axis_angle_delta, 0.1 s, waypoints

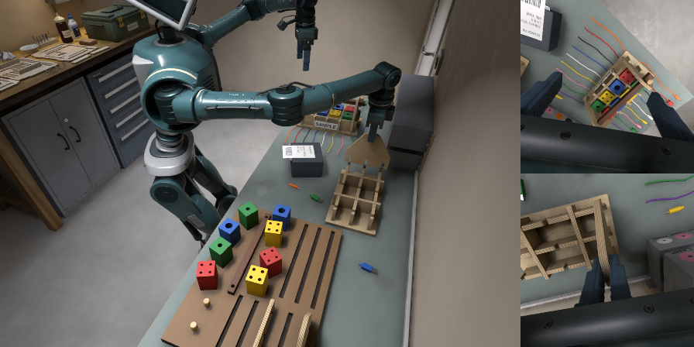R 634 -219 1033, 4 8 -100, 45 89 9, 9. L 468 110 1163, 0 0 -100, 0 100 0, 110. Base. Camera 232 -1022 1599, 4 76 -65, 100 -8 -3

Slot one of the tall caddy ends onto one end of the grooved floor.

right position: -0.1 -0.1 -1.5; rotation: -0.05 -0.02 -1.00 0.8; gripper: 0.0
left position: 0.0 0.0 0.0
base: 0.0 0.0 0.0
